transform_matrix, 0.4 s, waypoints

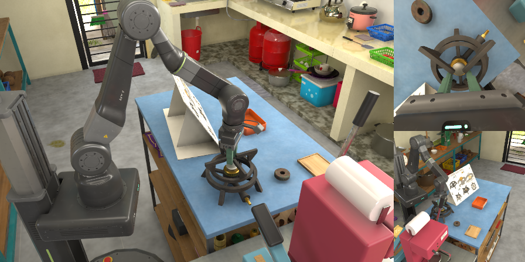R 512 56 123, 0 0 -100, -44 -90 0, 34. Base. Camera 374 -816 839, 2 82 -57, 100 -5 -3
matrix: 0.900 -0.437 -0.003 0.512 -0.437 -0.900 0.000 0.056 -0.003 0.001 -1.000 0.123; gripper: 0.034
base: 0.000 0.000 0.000

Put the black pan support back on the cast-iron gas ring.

matrix: 0.900 -0.437 -0.002 0.512 -0.437 -0.900 0.000 0.056 -0.002 0.001 -1.000 0.107; gripper: 0.000
